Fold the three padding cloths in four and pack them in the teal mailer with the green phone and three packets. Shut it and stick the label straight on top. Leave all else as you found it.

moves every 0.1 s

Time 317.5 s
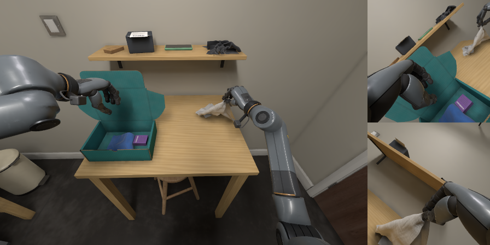C542 R548589386474561574479421558000t514539624i524550625m506552625r487548621e576620262 L438571344507597525476526407026t517474624i525432625m506432625r485432621e377531235 E500542

R492489484509499503500
R492490485508499503500
R493492487507499502500
R495494490505499502500
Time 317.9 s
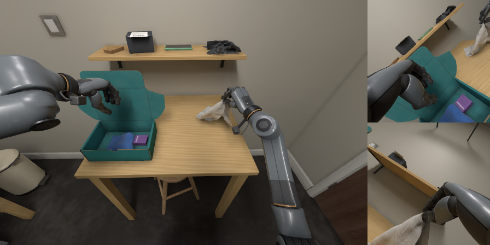C542 R545584380470552580482414548000t514539624i524550625m506552625r487548621e574623256 L438571344507597525476526407026t517474624i525432625m506432625r485432621e377531235 E500542

R497497495
hold
R500500500501500500500
hold
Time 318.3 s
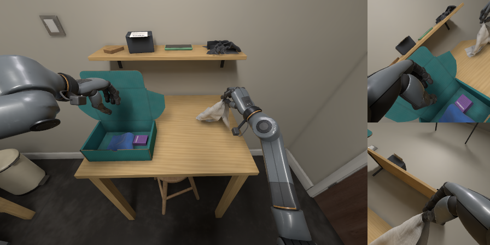C542 R544584379470550581482413547000t514539624i524550625m506552625r487548621e574624254 L438571344506597525476526407026t517474624i525432625m506432625r485432621e377531235 E500542

hold
hold
R500500500
hold
